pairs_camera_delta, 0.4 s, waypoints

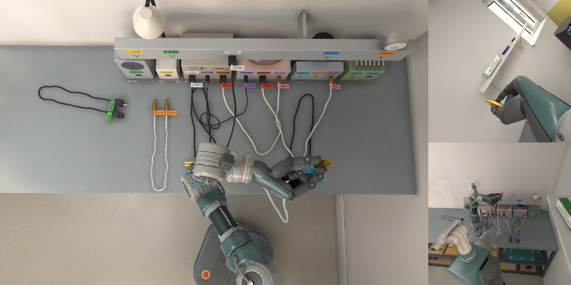R 215 50 681, 90 -43 1, 43 89 -12, 2, tips 20 34 124, 16 58 125, 6 45 62, -10 43 56, -22 42 51. Base. Camera 2125, 0 -13 -99

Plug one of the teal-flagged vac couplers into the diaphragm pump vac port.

position x=+36 y=+2 z=+47 rotation rx=-1.6 ry=-3.5 rz=-0.9 grip=-2 thumb thumb_x=+1 thumb_y=+24 thumb_z=-10 index index_x=+5 index_y=-26 index_z=-12 middle middle_x=+0 middle_y=+0 middle_z=+1 ring ring_x=+0 ring_y=+0 ring_z=+0 little little_x=+0 little_y=+0 little_z=+0 | base forward=+0 left=+0 turn_left=+0.0
